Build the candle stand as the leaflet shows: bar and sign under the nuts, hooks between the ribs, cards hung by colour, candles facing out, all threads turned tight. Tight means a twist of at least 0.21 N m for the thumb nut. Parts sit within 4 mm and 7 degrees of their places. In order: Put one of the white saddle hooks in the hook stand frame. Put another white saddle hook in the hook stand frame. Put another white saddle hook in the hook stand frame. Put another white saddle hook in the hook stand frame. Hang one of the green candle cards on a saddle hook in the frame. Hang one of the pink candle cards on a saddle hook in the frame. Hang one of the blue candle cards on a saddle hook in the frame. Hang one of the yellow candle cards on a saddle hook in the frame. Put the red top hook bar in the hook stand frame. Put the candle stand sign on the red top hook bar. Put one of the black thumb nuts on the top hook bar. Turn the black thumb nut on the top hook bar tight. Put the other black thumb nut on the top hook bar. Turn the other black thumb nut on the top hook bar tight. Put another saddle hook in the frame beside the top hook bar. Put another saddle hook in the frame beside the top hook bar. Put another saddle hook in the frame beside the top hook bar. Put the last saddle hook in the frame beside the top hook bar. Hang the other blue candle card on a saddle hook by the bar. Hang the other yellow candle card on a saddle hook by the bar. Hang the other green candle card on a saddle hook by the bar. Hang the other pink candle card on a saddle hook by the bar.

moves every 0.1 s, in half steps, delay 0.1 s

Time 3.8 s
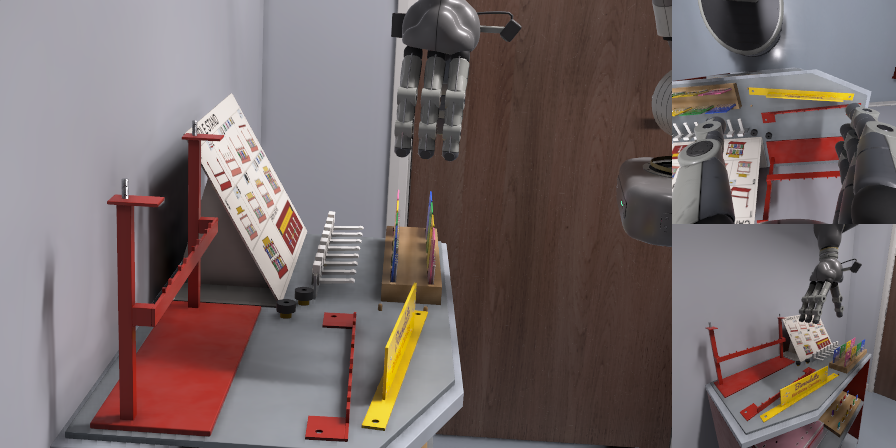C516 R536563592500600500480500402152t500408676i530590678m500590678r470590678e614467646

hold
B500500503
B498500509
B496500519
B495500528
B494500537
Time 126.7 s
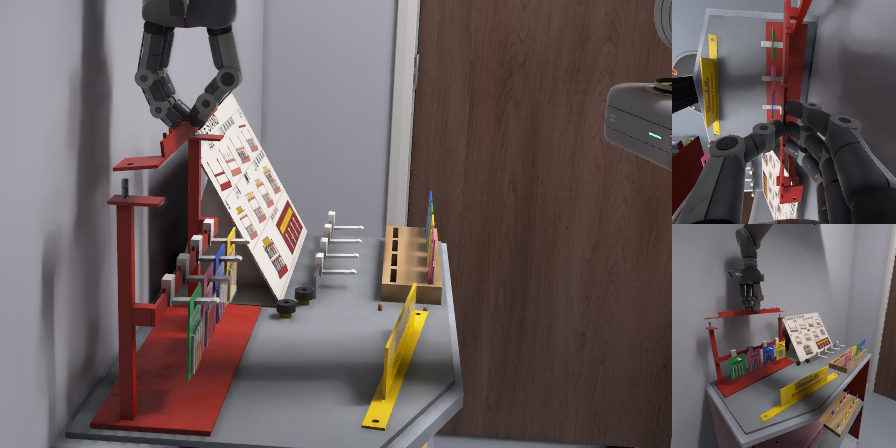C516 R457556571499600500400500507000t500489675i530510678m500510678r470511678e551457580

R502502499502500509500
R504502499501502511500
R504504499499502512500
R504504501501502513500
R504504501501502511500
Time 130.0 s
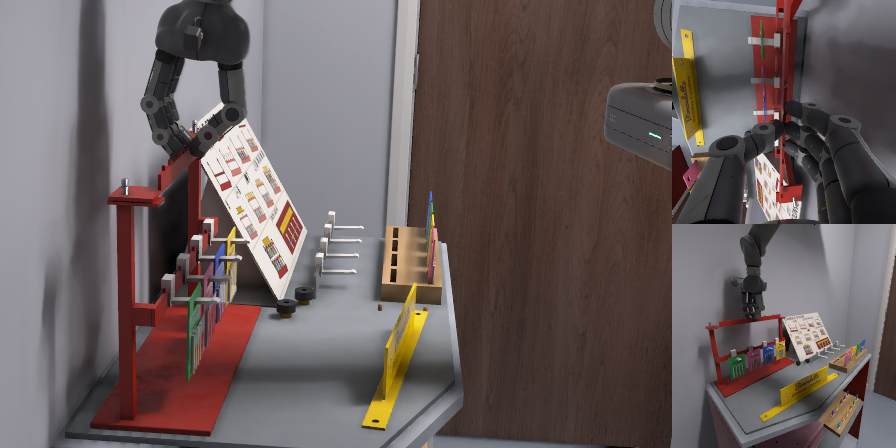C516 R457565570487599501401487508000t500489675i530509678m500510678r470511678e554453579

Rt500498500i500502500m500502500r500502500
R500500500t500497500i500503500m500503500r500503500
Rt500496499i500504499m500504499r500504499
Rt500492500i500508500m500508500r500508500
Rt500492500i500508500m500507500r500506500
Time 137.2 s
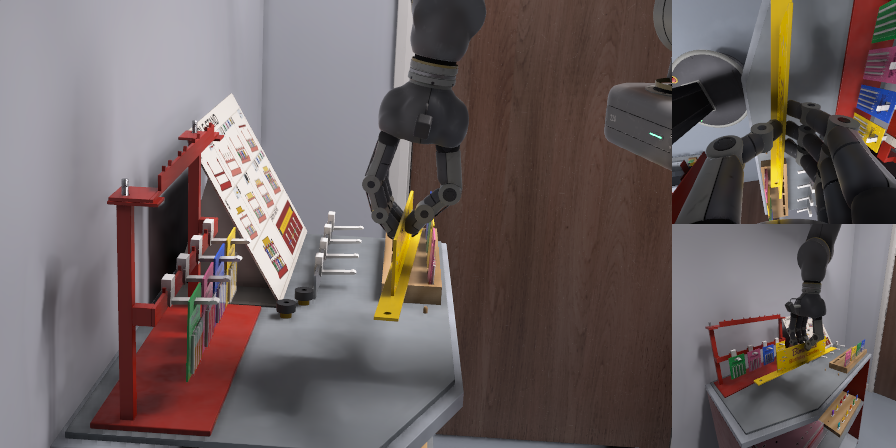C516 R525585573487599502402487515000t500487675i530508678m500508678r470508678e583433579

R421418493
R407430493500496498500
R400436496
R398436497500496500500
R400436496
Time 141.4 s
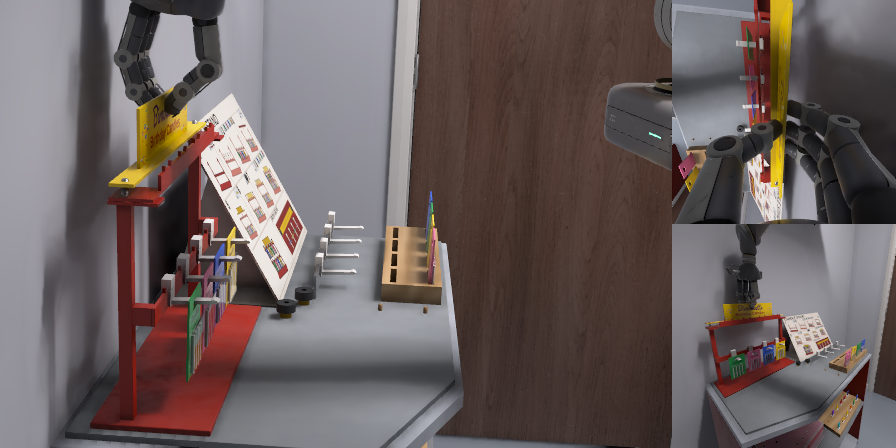C516 R449552571485599501401485507000t500487675i530508678m500508678r470509678e553454579

R500512500
hold
hold
hold
hold
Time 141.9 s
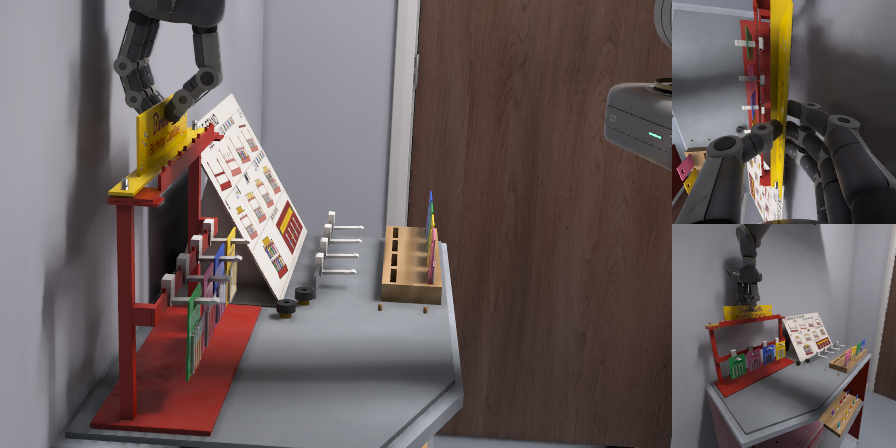C516 R449554571485599501401485507000t500487675i530508678m500508678r470509678e552455579

R500502502t500509496i500496498m500495498r500496498
Rt500499500i500499500m500499500r500499500
R502500500t500498500i500502500m500502500r500502500
Rt500498500i500503500m500503500r500503500
Rt500497500i500504500m500504500r500504500
R500498502t500492500i500510500m500511500r500509500
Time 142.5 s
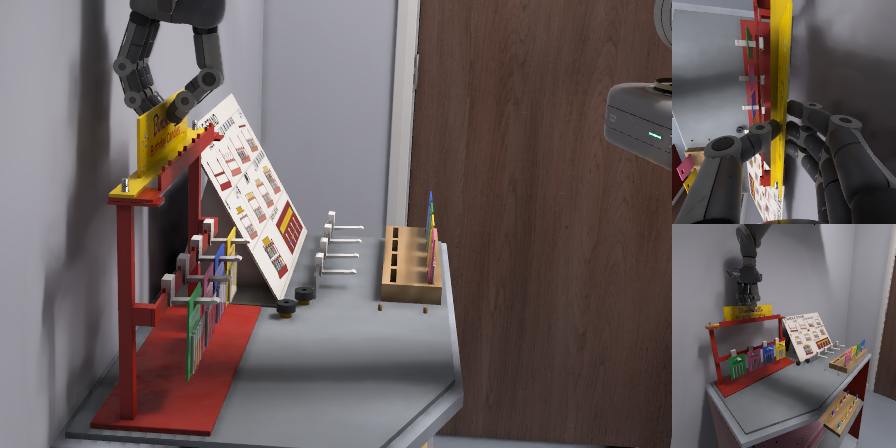C516 R449554571485599501401485507003t500484675i530510678m500510678r470511678e553455579

Rm500509500
R500500500t500496500r500507500
R500498498
R502484499
R502466500
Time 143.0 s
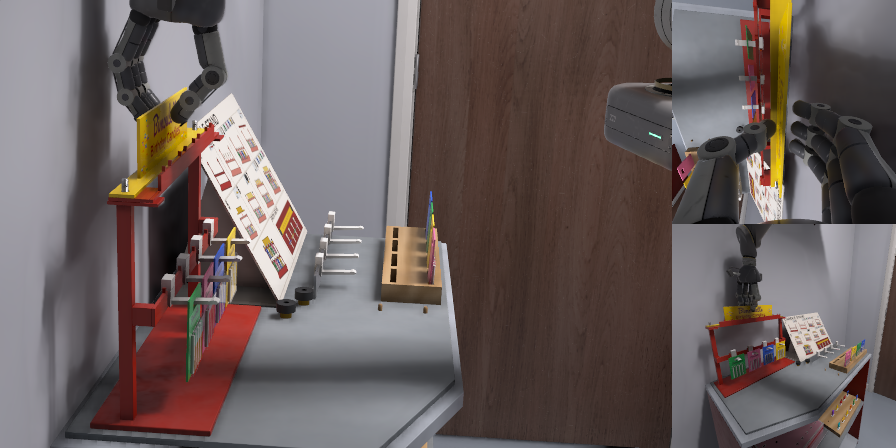C516 R449553571485599501401485507019t500477676i530520678m500520678r470520678e553455579

R508458500
R515462500
R530476497
R549488496
R574494494
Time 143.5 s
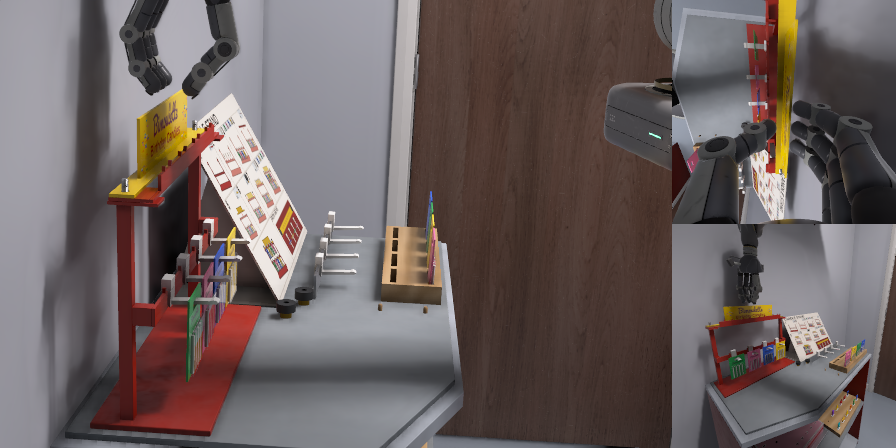C516 R454545571485599501401485507019t500477676i530520678m500520678r470520678e558450579

R595494493
R607492494
R611492493
R607494494
R597496493
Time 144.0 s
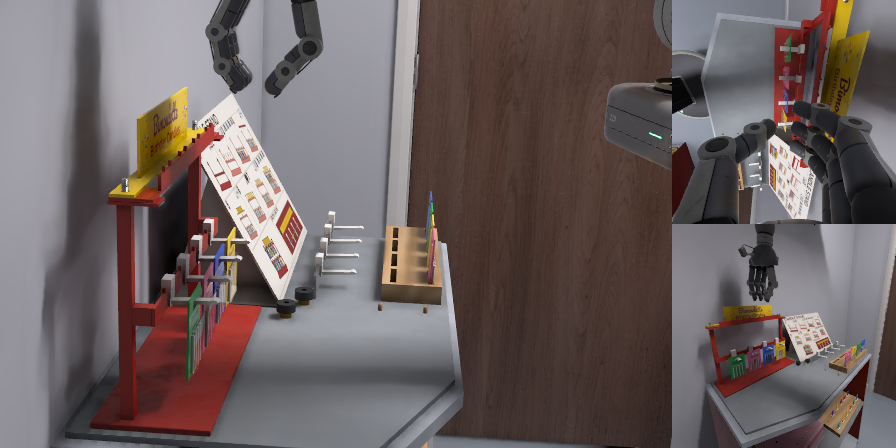C516 R481543569484599501402484507019t500477676i530520678m500520678r470520678e578435581

R574498494
R548498498
R521498499
hold
hold
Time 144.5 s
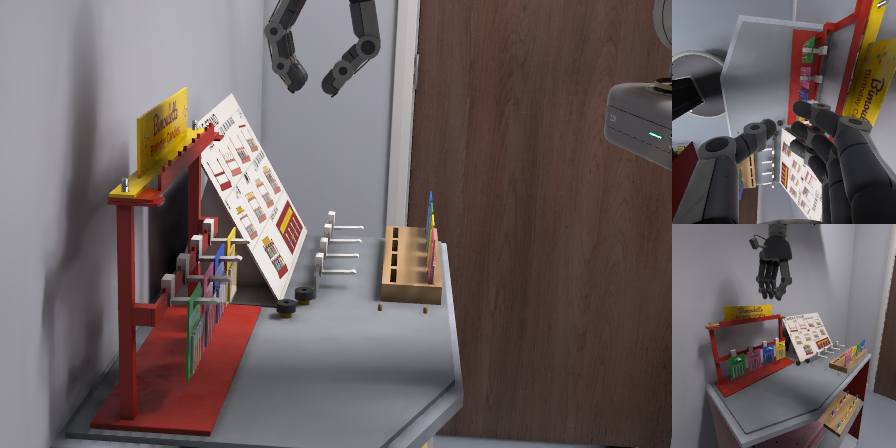C516 R496542568485599501401485507019t500477676i530520678m500520678r470520678e593428583

hold
Rt500500501i500501500m500501500
Rt500490504i500515504m500510503r500514504
Rt500467508i500548505m500533506r500548506
Rt500443504i500579494m500550504r500579494
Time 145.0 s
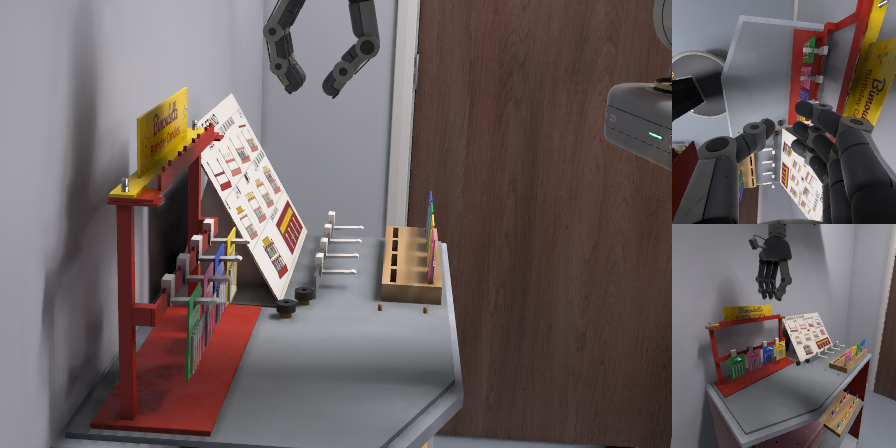C516 R496542568485599501401485507023t500476677i530523679m500522679r470522679e592428583

Rt500440497i500585478m500559497r500585478
Rt500458494i500560475m500542494r500559475
Rt500478494i500530481r500530482
Rt500488495i500512490m500508497r500513490
hold
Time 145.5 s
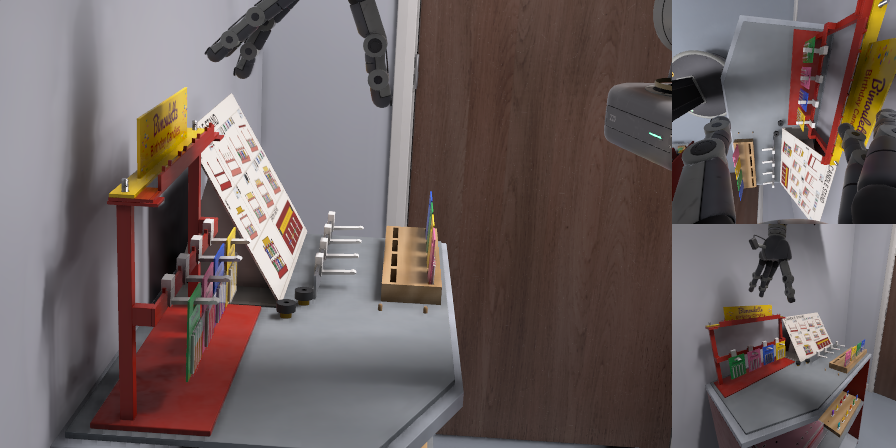C516 R495542568485599501401485507152t500412678i530620661m500589679r470621660e592428583

R500502502t500500498m500497499
R500508506498510500500t500510499m500489499
R499518514496524499500t500511500m500489500
R496530526490542498500t500511499m500489499
R493542535486558497500t500509500m500489500
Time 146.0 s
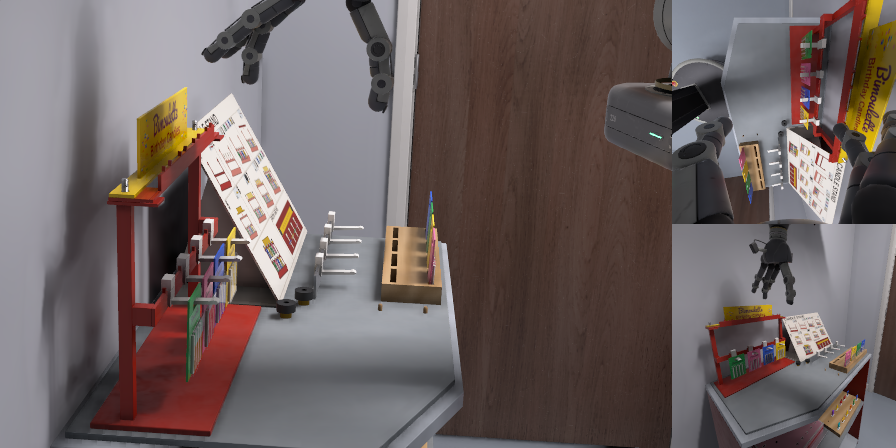C516 R495545570486599500403486520138t500418676i530624657m500579678r470624657e591429583

R494550542487568495500t500507500m500489500
R493554544487572495500t500506500m500488500
R493554544487574495500t500506500m500488500
R493552546485574492500t500507500m500488500
R491552545487574493500t500508499m500488500
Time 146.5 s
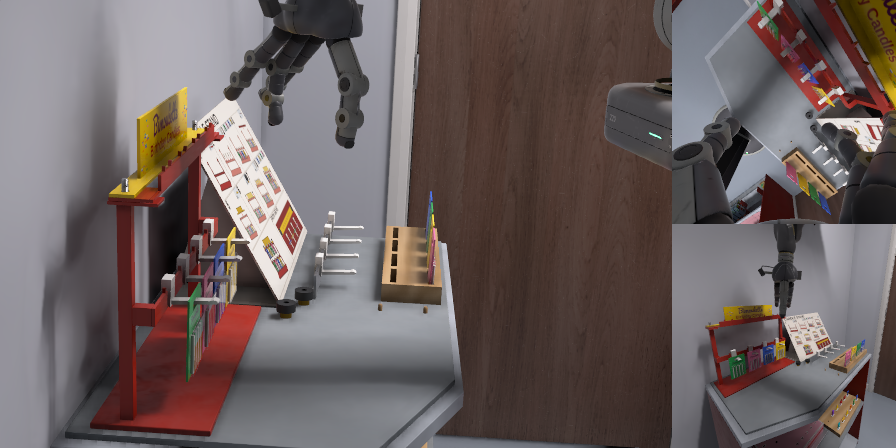C516 R493559581490599495438498578110t500428676i530624657m500561678r470624657e582433582

R491554543490574491500t500509499m500488500
R493554544490574491500t500509500m500488500
R493554544490574491500t500509500m500488500e456528512
R493554544490574489500t500509500m500488500e454530511
R493554546490574489500t500510500m500488500e451534504
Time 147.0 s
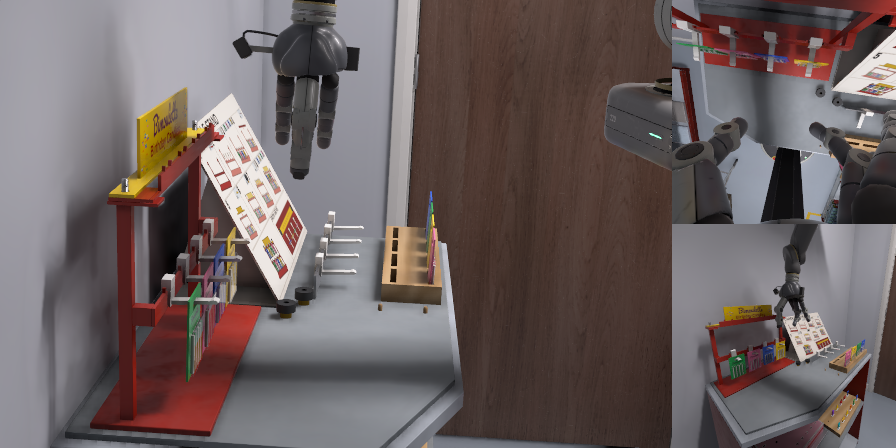C516 R491575594495599490506510599081t500440676i530624657m500544678r470624657e569440583

R493554544491574487500t500510500m500495500e452538502
R493552544493572486500t500510500m500495500
R493552546493572486500t500512500m500497500
R493554544493574486500t500512500
R493554544496572484500t500512500m500498500
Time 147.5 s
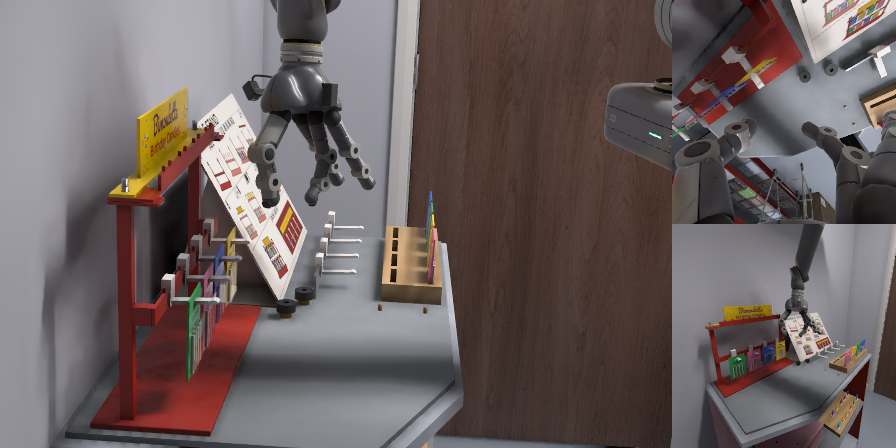C516 R489590606499599484571512569057t500454676i530624657m500534678r470624657e555452585

R491552543496570484500t500502499m500495499
R493548537495562486500t500507498i500496504m500486496r500497502
R496544532497552489500t500502500i500501500m500498500r500500499
R497550522500534492500t500508499i500497503m500494499r500499501
R498562510499520496500t500502501i500501498m500508502r500503498
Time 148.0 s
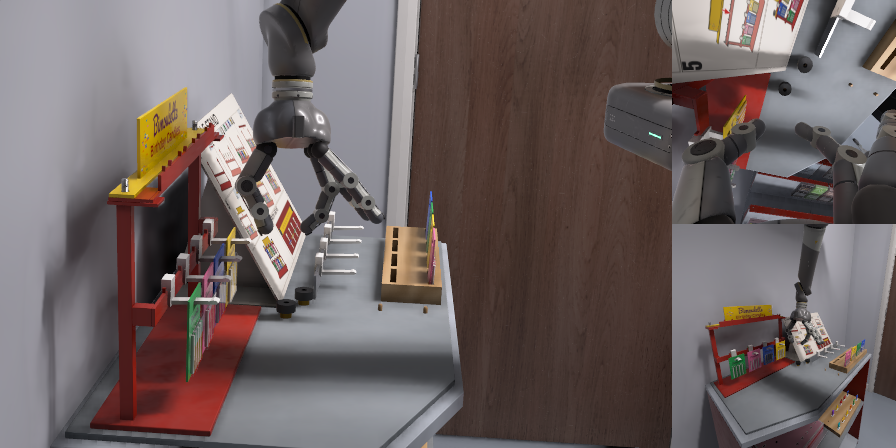C516 R487603616502598480598501517040t500463675i530624658m500526677r470622658e543466586

R499576504500508498500
R501582502i500504496
R502570500
R500548500i500505496
R500524500i500505496
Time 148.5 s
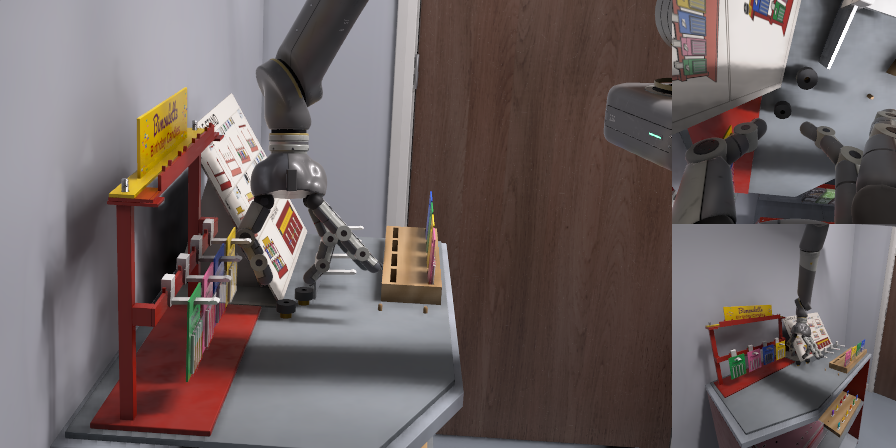C516 R487623617503598480599499512045t500464676i530621661m500533678r470624658e535480589

R500506500
hold
hold
hold
R500510500
R500522502500502500500
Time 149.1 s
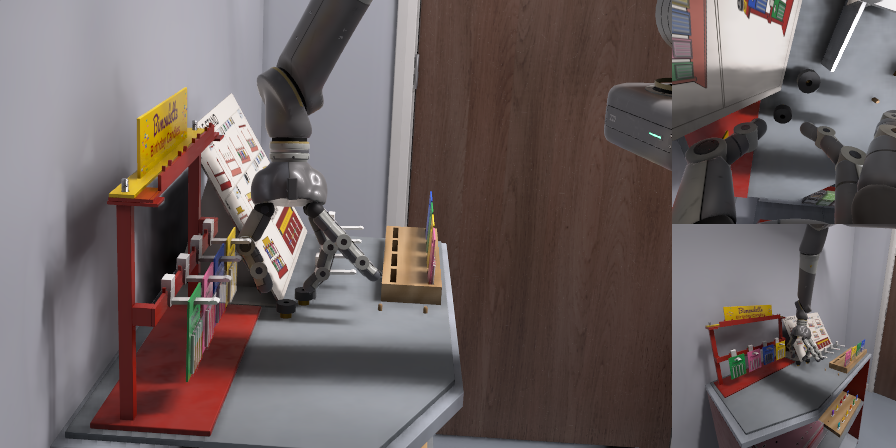C516 R487625617503598480599500512045t500464676i530624658m500533678r470624658e534482589

R498530501
R498530500
R500528500500500502500
R500524500
hold
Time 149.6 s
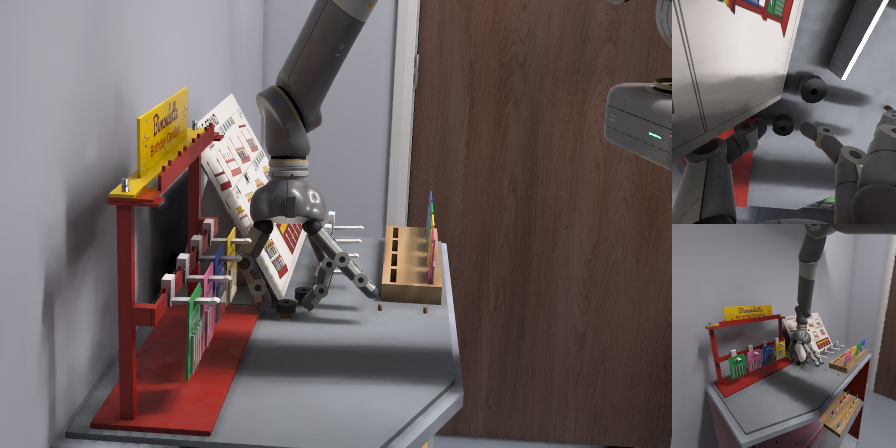C516 R487632617502598479599500511044t500465676i530624658m500533678r470624658e532488590

R500508500
Rt500497501
Rt500496501
Rt500502501i500501499m500496500
Rt500503501m500495500
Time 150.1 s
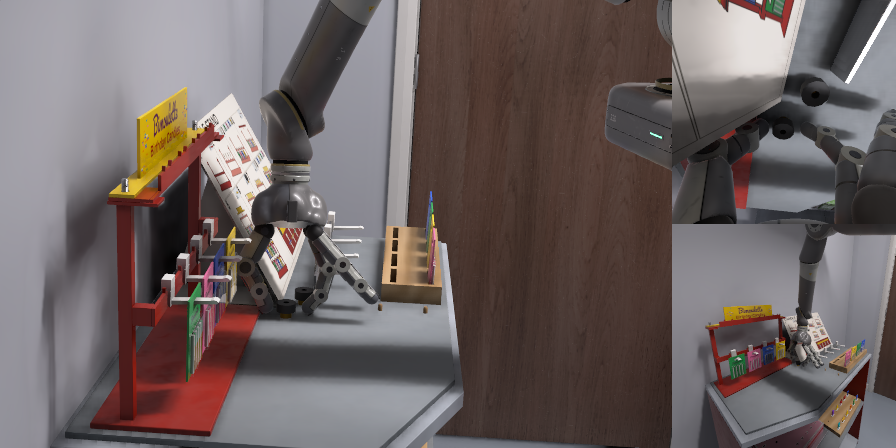C516 R487633617501598479599501511042t500468675i530624658m500533678r470624658e532488591

Rt500503501
Rt500504500m500495500
Rt500505500m500495500
Rt500505500m500495500
Rt500505500m500495500
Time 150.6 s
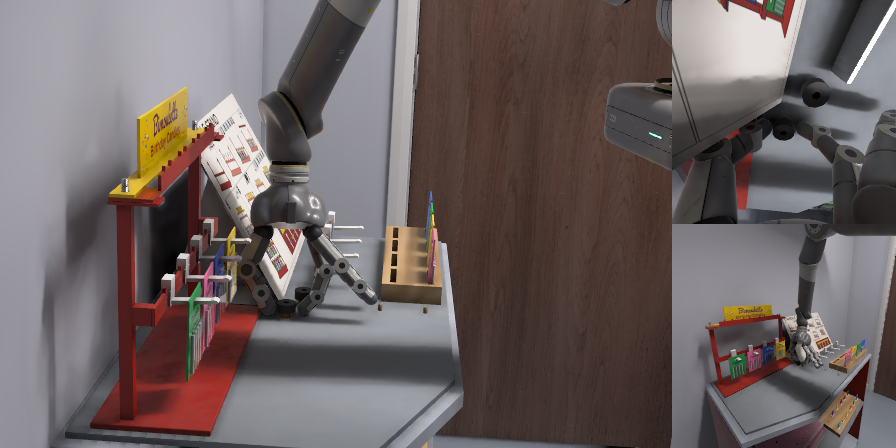C516 R487634617502598479599501511031t500472676i530623659m500526678r470624658e532488591

Rt500505500m500495500
Rt500506500m500495500
Rt500506500m500499500
Rt500504498i500501499m500495498
Rt500508497i500498502m500489496r500497502
R504500501t500510496i500494505m500484494r500493506
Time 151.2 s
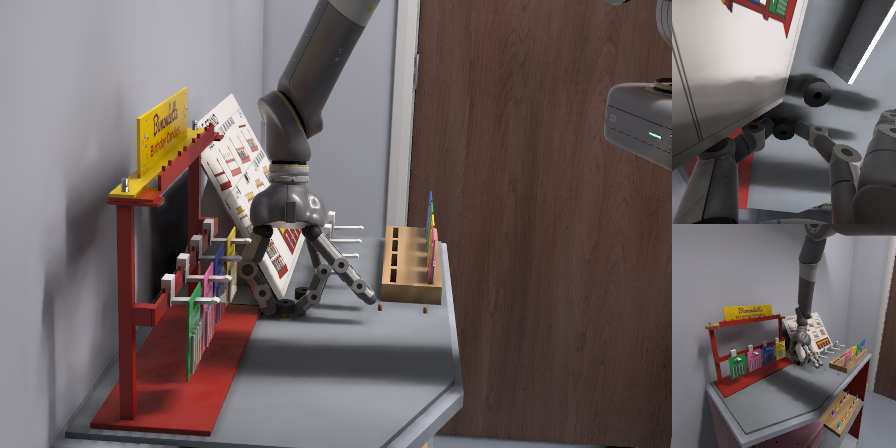C516 R487634617501598479599501511025t500474677i530622659m500522678r470624658e532488591

R502482500i500491507r500490508
R500464500t500509497i500491507m500487496r500492506
R500454500t500506498i500494505m500492497r500494504
R502456500t500505499i500499501m500494498r500499501
R500474500i500501499m500493498
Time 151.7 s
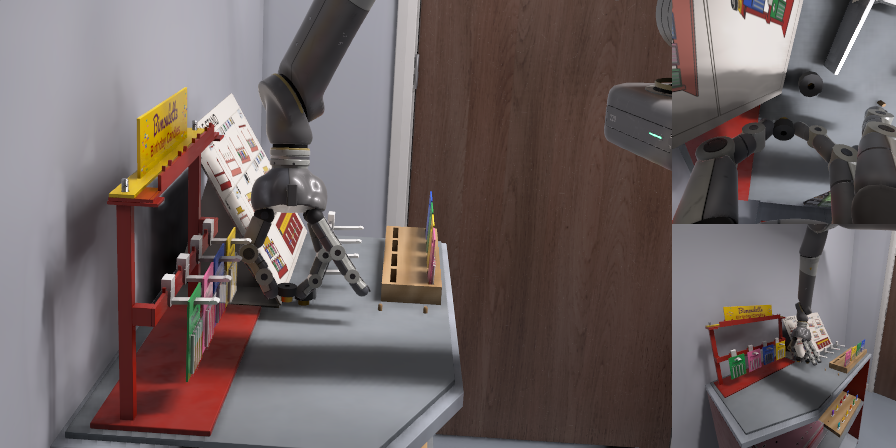C516 R487626617502598479599501511023t500475676i530610669m500522678r470607671e533484590

R500492500i500501499r500505497
hold
Ri500498501
R500496500
R500480500i500497502
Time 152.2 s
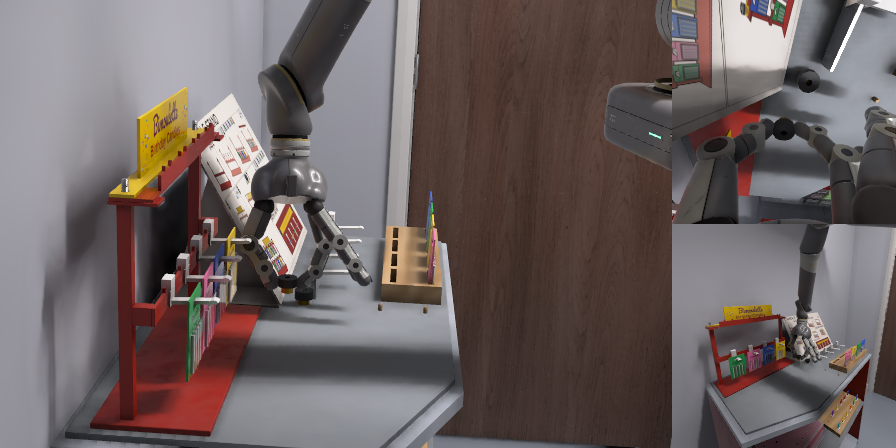C516 R487624617502598479599500511024t500475676i530609669m500522678r470611668e534481589

R500460500500498500500i500497502
R502438499500492502500
R506424500499482504500
R512428501500466508500m500492497
R516438500499448512500t500506498i500498501m500490497r500499501e536442519
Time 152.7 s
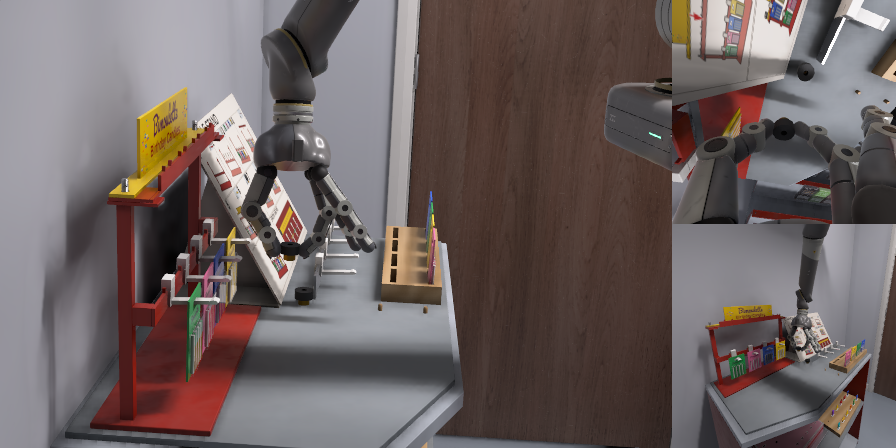C516 R488609617501598480598503521024t500475676i530606671m500522678r470612668e539472588

R519446499500434515500t500507497i500497502m500488496r500498502e539442526
R521448499500426516500t500508497i500496502m500487496e543444527
R523448498500424516500t500509497i500496502m500486495r500498502e545448526
R523448498502424517500t500509497m500484495r500497502e548450524
R523446498502424517500i500497501
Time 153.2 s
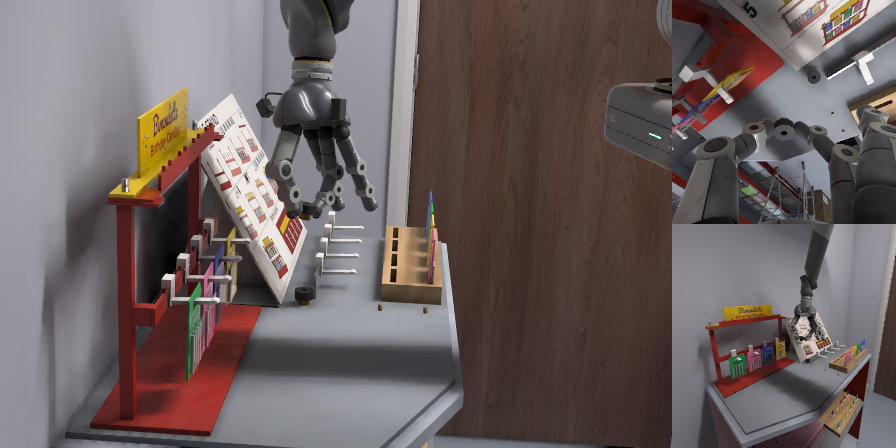C516 R494594617499598480562516577023t500476676i530601674m500522678r470610669e551456594

R523446498502424517500i500497501r500499501
R523448498502424517500i500496502
R523448498502422515500i500496502
R523448498502422515500
R522450495504424516500
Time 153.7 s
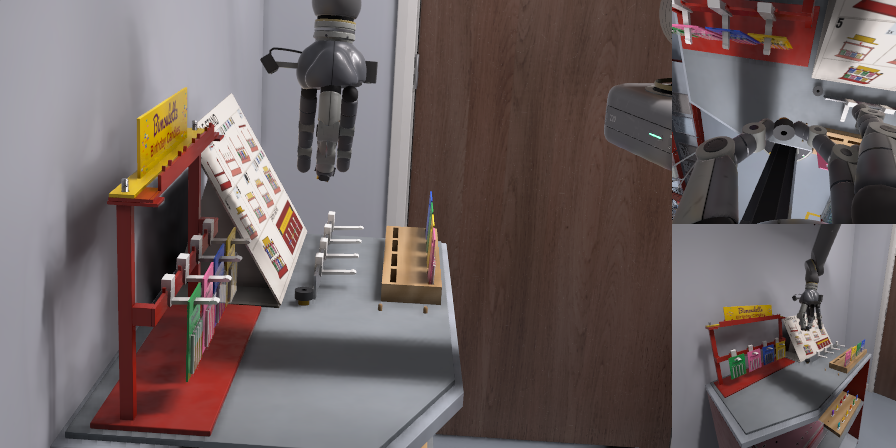C516 R500579616496598482490518598023t500476676i530597676m500522678r470608671e565443600

R517454488504424516500
R512460476504422516500
R502470457504422516500
R495478439504424516500
R487484427506424516500
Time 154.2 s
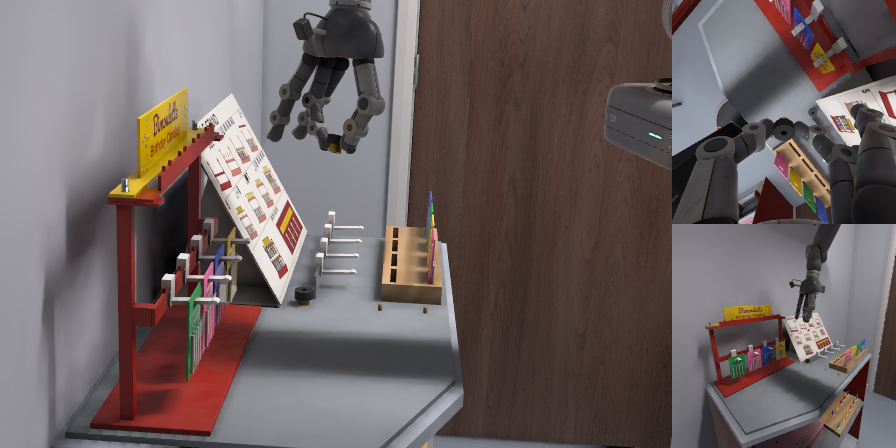C516 R503568609494598483424506564023t500476676i530596676m500522678r470608670e578435601

R485488420507424514500
R484488418507424514500
R484488418506424516500
R484490418506424516500
R484490418507424514500
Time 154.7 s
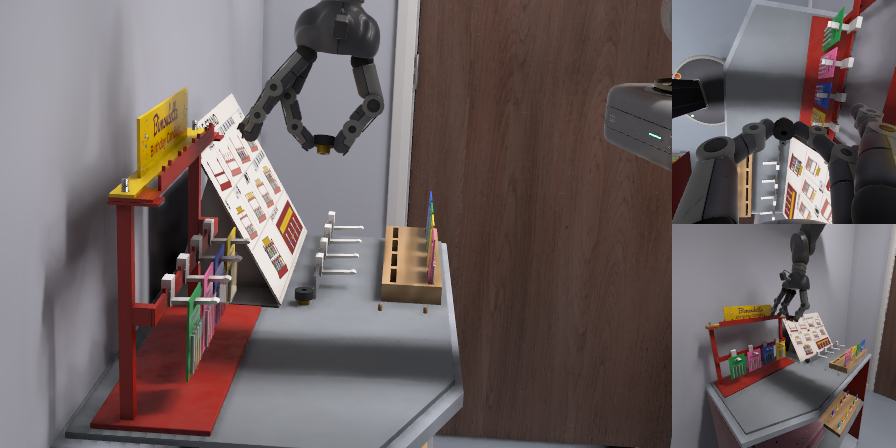C516 R499565587491598484401490495023t500476676i530595676m500522678r470608670e581433598

R484490418509424515500
R484488418508424516500
R484488418508422516500
R484488418509424515500
R484488418511424515500
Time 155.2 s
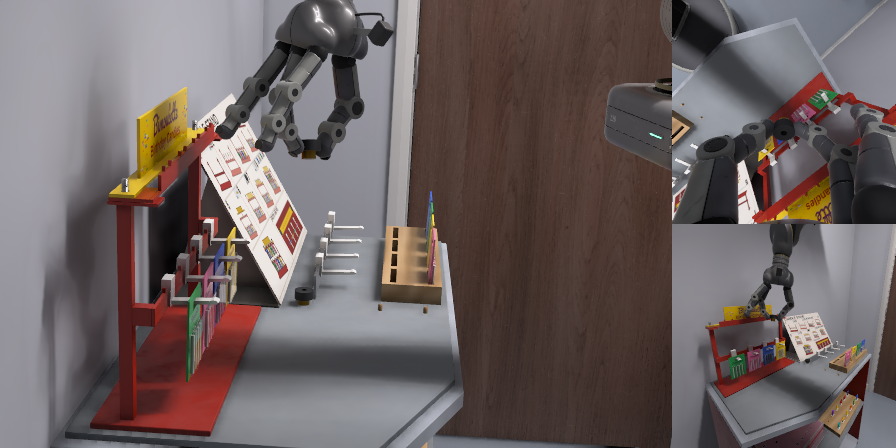C516 R494562564489598485433481428023t500476676i530595676m500522678r470608670e579434594

R484490418511424515500
R483488419511424515500
R483488419511424515500
R486490418511424513500
R484490418511424513500
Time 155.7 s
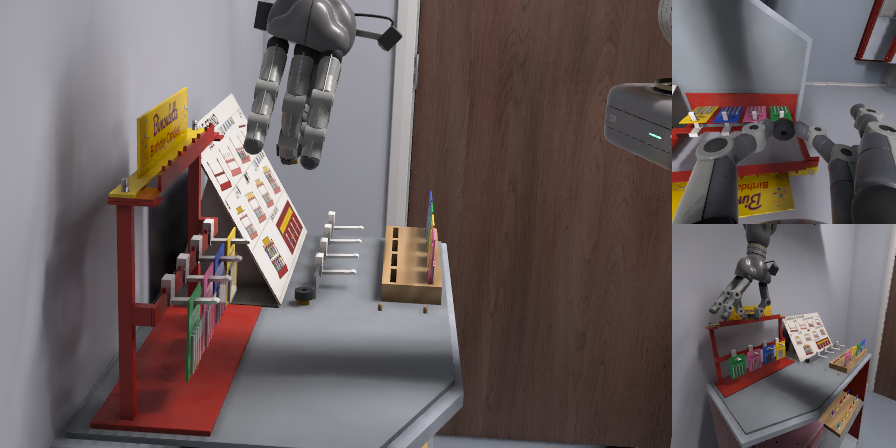C516 R490559543486598486495485401023t500476676i530595676m500522678r470608670e574437590

R478490424511430513500
R467490434509438513500
R444492453508452510500
R419496471504468507500
R402500490503484503500
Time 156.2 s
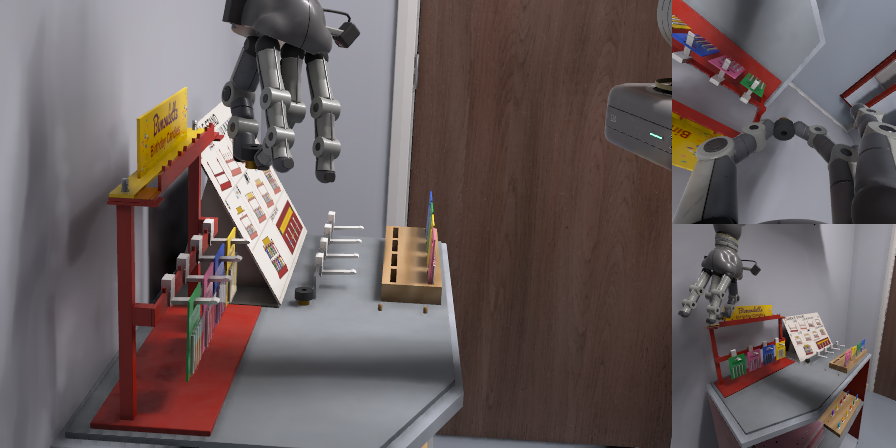C516 R479556523484598487558499418023t500476676i530595676m500522678r470608670e564444585

R394502502
R393504506500500502500t500507498i500499500m500486495
R397504509m500488495r500499500
R424504506m500486495
R456502503t500509497m500485494r500498501
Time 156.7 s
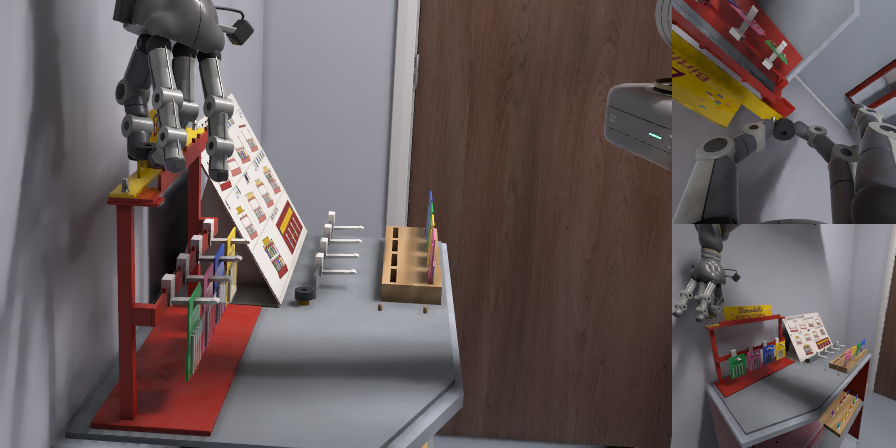C516 R451557524484598487561500421023t500476676i530594676m500522678r470607671e546462580

R479500501m500484494r500495503
R489500501t500506498m500489496r500494503
R494500500t500504499i500501499m500493498r500496502
R496498501i500504498r500499500
Ri500506497r500499500
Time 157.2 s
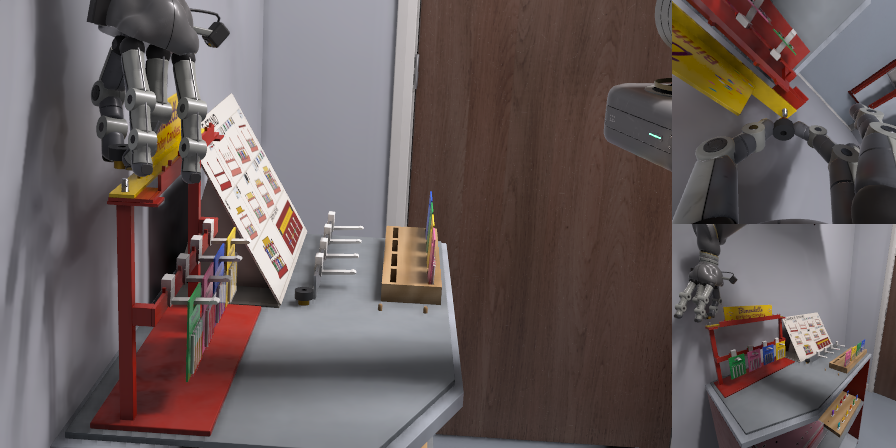C516 R446558524483598487561500421023t500475676i530595676m500522678r470601674e542468578

Ri500506498r500500499
R500500500500498500500
hold
Ri500501499r500502499
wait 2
R502510500
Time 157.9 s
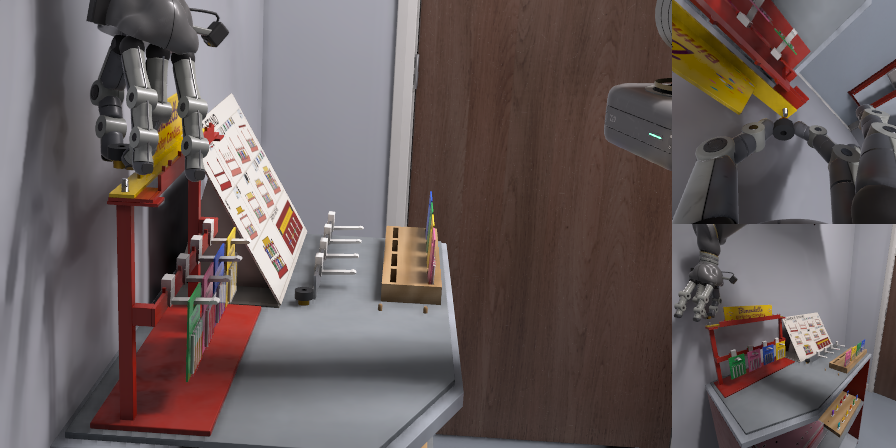C516 R446558524483598487562500421024t500475676i530601673m500522678r470602672e542468579

R504520499498500500500
R504522499
R502516500
R502510500
hold
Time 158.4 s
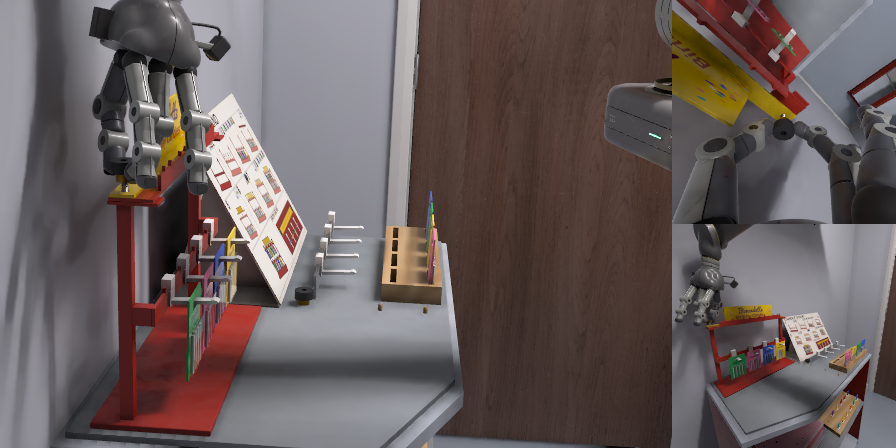C516 R446561524483598486562499421024t500475676i530602673m500522678r470602672e542469579

hold
hold
R500504502
R500508500
R500508500
hold
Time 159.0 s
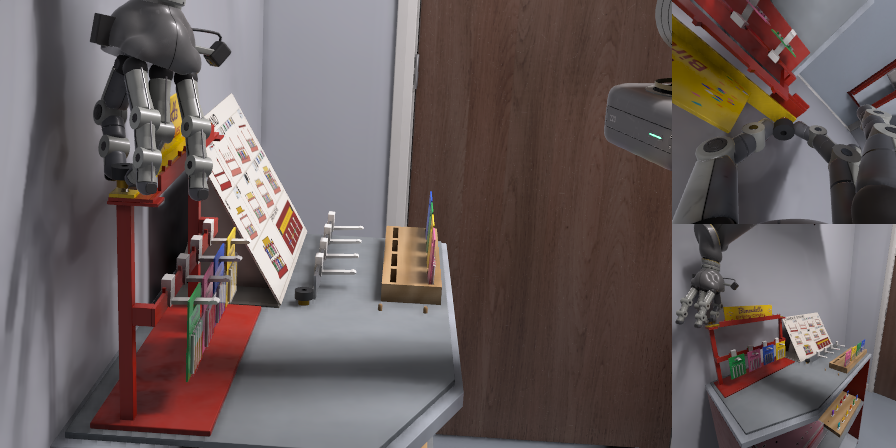C516 R446563524484598486562499421024t500475676i530602672m500522678r470602672e541470579

Rt500505499i500499501m500491497r500499501
Rt500506498i500497502m500489496r500496502
Rt500505498m500491497r500497502
R500504500504500499500t500502499i500499500m500497499r500499500
R500504498506498500500t500499500i500502499m500501500r500503499
R501504496508496500500t500497500m500502500
R503506497508496500500t500496500i500502499m500504500r500502499
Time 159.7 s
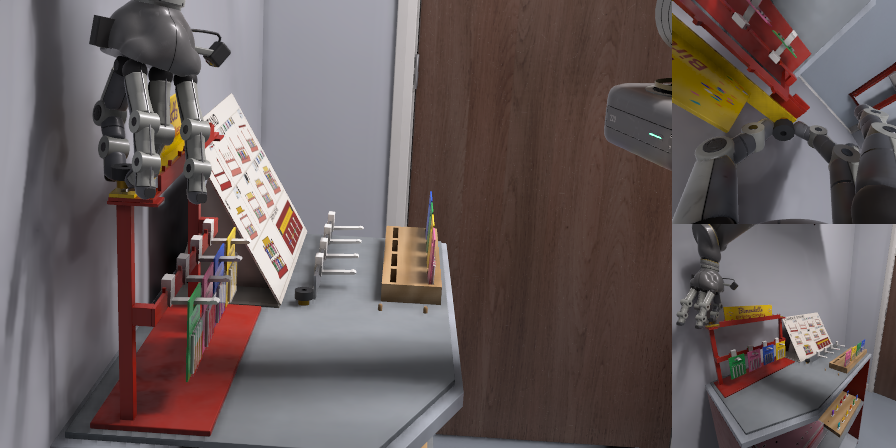C516 R446563524484598488562501422025t500474676i530600674m500522678r470600673e541470578

R503506495510496500500t500496500m500505500
R503502495514494503500t500488500i500511493m500512500r500510493
R506502493516494502500t500485500i500516489m500516500r500516490
R506504493516494502500t500487500i500516489m500513500r500518488
R504506493518492502500t500493500i500512491r500512491
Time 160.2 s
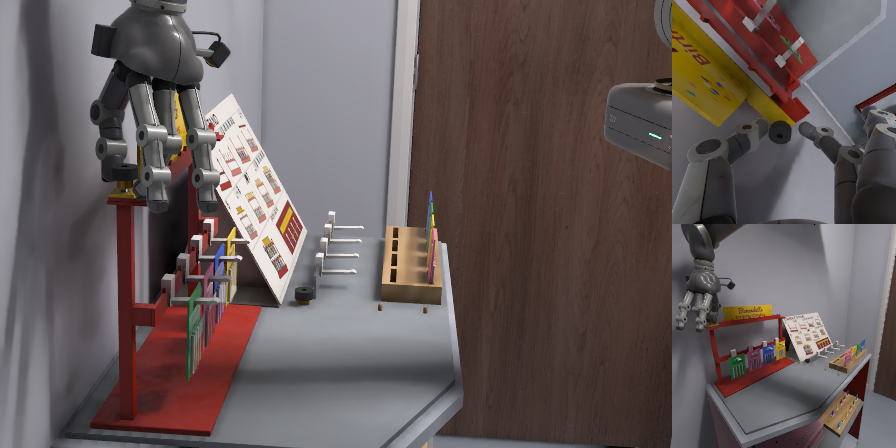C516 R447565523483599498566510426046t500464676i530610668m500533678r470610668e542471572

R506506493520492501500i500508494r500507494
R506506493518492501500i500506496r500504496
R504506493516494500500
R503502497514496501500i500501499
R503502497510496500500r500501499
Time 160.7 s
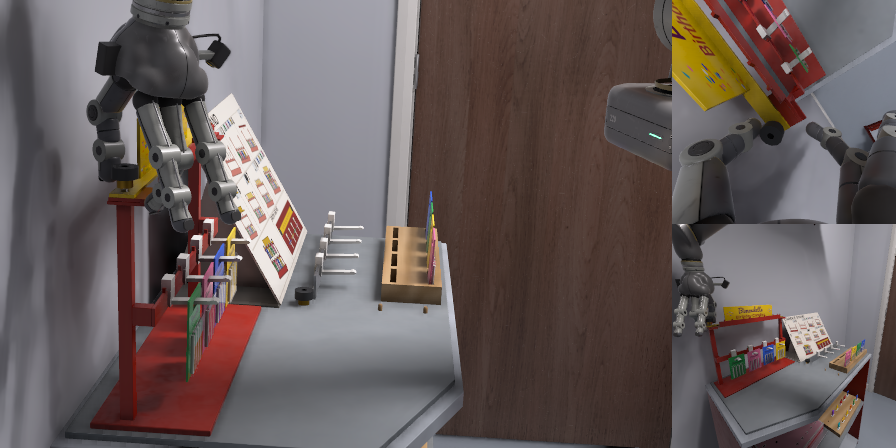C516 R449566521481597513571523433060t500457676i530625657m500541678r470623658e543474563

Ri500502498
hold
Ri500504496
hold
hold
R508500502i500503497
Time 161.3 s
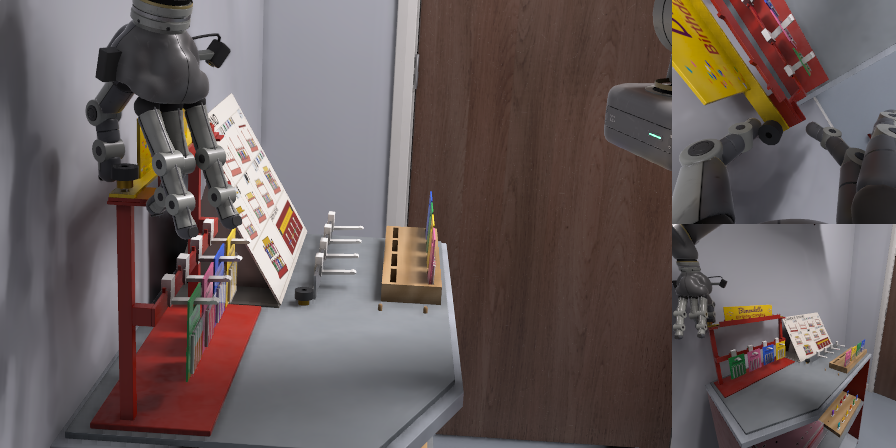C516 R449567521481597517572526436060t500457676i530622659m500541678r470624657e543476560

R515498506i500503497
R523498508
R527498507
R533500498i500503497
R536498486t500502499
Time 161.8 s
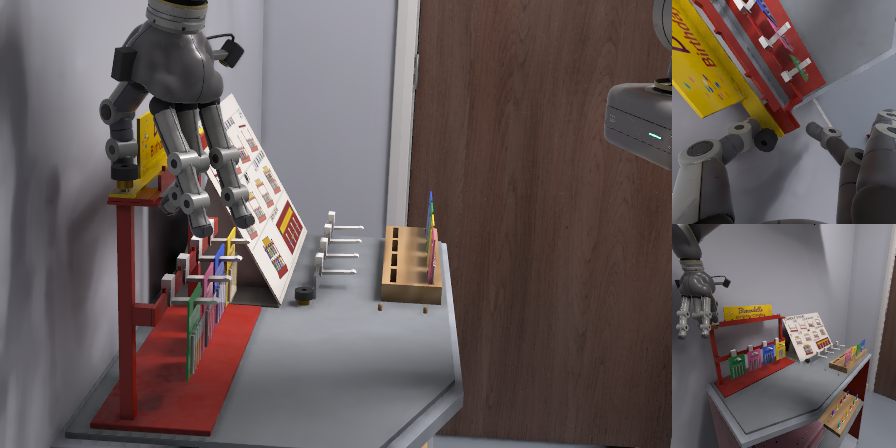C516 R453567523481597517572526436062t500455676i530621660m500541678r470624657e545470562

R533498473
R524498463t500503499i500503497
R506500458
R489500460t500503500i500503497
R472500464i500503497
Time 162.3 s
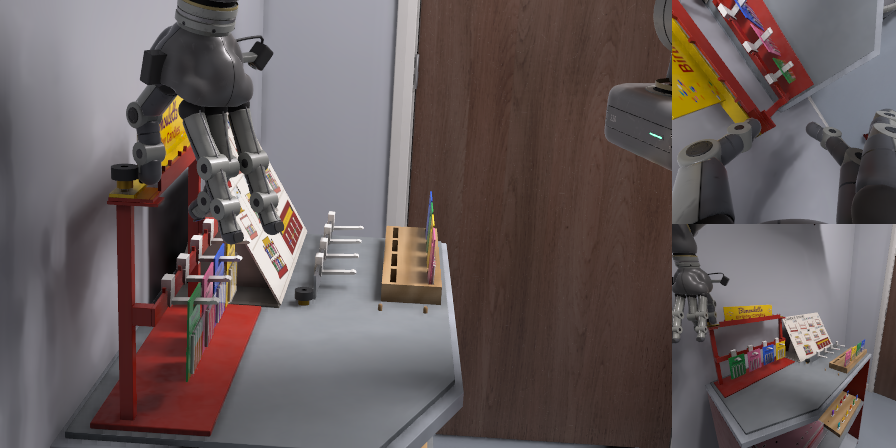C516 R461566516481597518571526435060t500458675i530619662m500541678r470624657e548467560

R464502481500498500500i500503497
R459500498t500498500i500503497
R459500515t500496500i500503497
R464500530t500494501i500504496
R472502545t500492501
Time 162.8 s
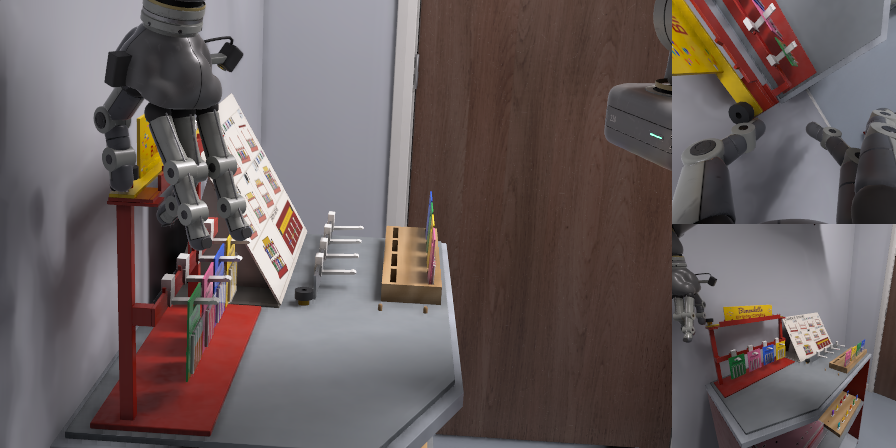C516 R452566511481597517572525436054t500463675i530616664m500541678r470624657e544478555

R489502553t500490502i500506495
R506500557t500489502
R527500548t500494501
R538496522t500498500i500505496
R539500500t500502499i500505496e516462518
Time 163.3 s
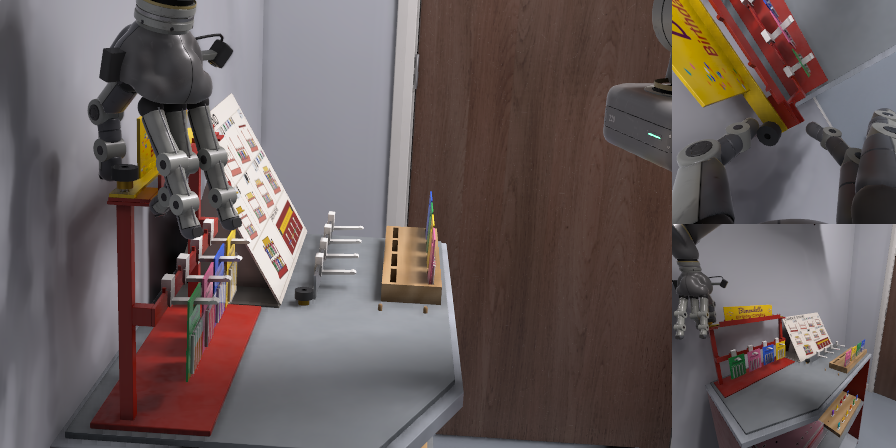C516 R451566522481597517572526436064t500453676i530618663m500541678r470624657e544473561

R536500486t500504499i500505496
R530500479i500505496
R523500465t500505500
R509500457t500506500
R493500455t500506500
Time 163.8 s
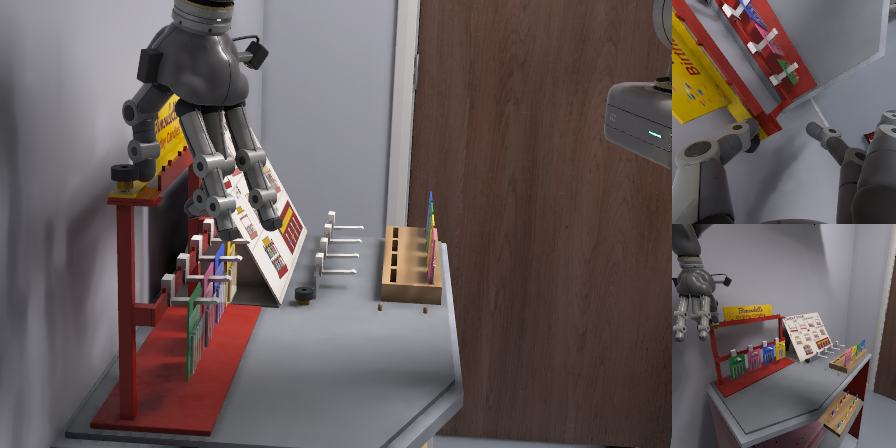C516 R460566519481597517571526435064t500454676i530623658m500541678r470624657e548467562

R472500462i500502498
R462502478
R461500499t500499500
R462498513t500497500
R464500528t500494500i500503497
